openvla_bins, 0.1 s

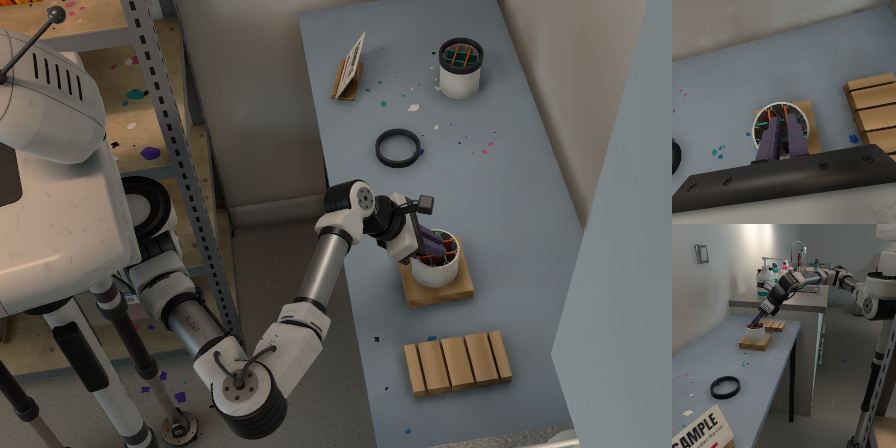R 176 39 1642, 69 33 64, 16 80 -58, 12. Base. Camera 2300, -6 -58 -81

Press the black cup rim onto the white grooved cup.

124 112 136 128 124 121 120 128 128 128
